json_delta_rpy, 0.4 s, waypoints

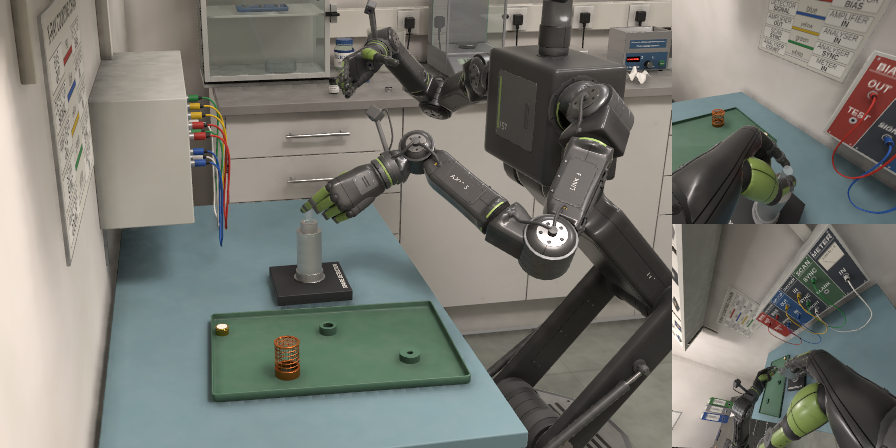R 354 -202 1145, -1 100 -6, 96 -1 -27, 96, tips 15 -12 123, 21 106 124, 4 106 125, -13 107 122, -28 104 102. L 584 134 969, 58 -57 -58, -71 -71 -2, 3, tips 15 -34 124, 16 -60 125, 6 -45 62, -10 -43 55, -22 -42 51. Base. Camera 987 1615 1519, -27 -89 -36, -96 29 0

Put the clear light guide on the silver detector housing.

{"right": {"position": {"x": 0.1, "y": -0.1, "z": -0.1}, "rotation": {"roll": 0.0, "pitch": -0.1, "yaw": 0.0}}, "left": {"position": {"x": 0.0, "y": -0.2, "z": -9.3}, "grip": 0.00, "thumb": {"thumb_x": 3.0, "thumb_y": -13.0, "thumb_z": -4.0}, "index": {"index_x": 1.6, "index_y": 12.4, "index_z": -4.1}, "middle": {"middle_x": 0.0, "middle_y": -0.1, "middle_z": 0.0}, "ring": {"ring_x": -0.1, "ring_y": -0.3, "ring_z": -0.3}, "little": {"little_x": 0.4, "little_y": 0.0, "little_z": 0.1}}, "base": {"forward": 0.0, "left": -0.1, "turn_left": 0.0}}
